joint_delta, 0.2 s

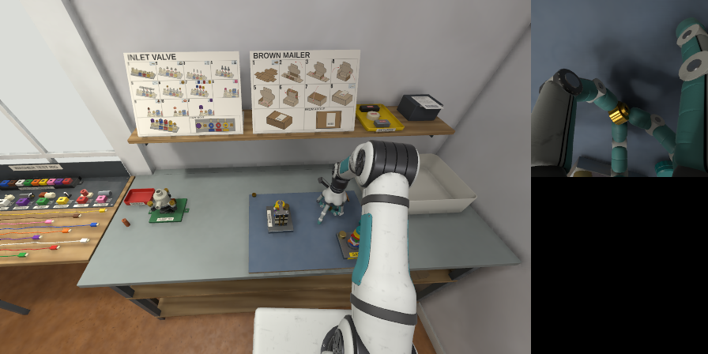R joints 11 52 88 0 40 101, 643 -110 26, 0 0 -100, -36 -93 0, 19, tips 0 -17 132, 90 -29 145, 11 14 133, -10 14 132, -90 -29 145. Torso joints 758. Base. Camera 25 188 857, 71 1 -71, 2 -100 0

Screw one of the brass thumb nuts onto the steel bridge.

R500511495500494500485t500503498i500500500m497497498r502497498l500500500 B500500500
